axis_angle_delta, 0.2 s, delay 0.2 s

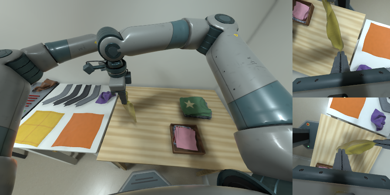R 457 63 303, 8 3 -100, 100 -1 8, 1. L 630 114 252, -26 -8 -96, -28 96 -1, 2. Base. Camera 136 -8 658, 68 -8 -73, -11 -99 0

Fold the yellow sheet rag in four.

right position: -2.2 5.1 -1.6; rotation: -0.44 -0.49 0.75 2.2; gripper: 0.3
left position: -1.1 1.9 0.9; rotation: 0.12 -0.53 -0.84 12.9; gripper: 0.3
base: 0.0 0.0 0.0
